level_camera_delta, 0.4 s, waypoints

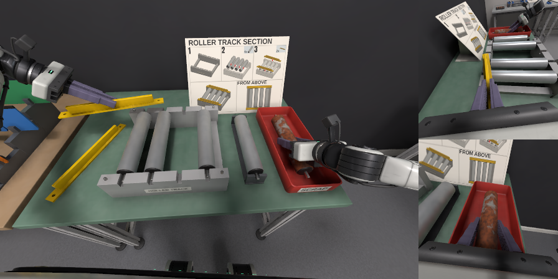R 292 428 369, -5 63 77, 100 0 6, 50. L -329 304 436, 75 63 20, 26 0 -97, 9. Base. Head 2 49. Camera 1254, 0 75 66, 100 0 0

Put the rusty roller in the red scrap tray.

R500500500500500500523 L500500500500500500491 B500500500
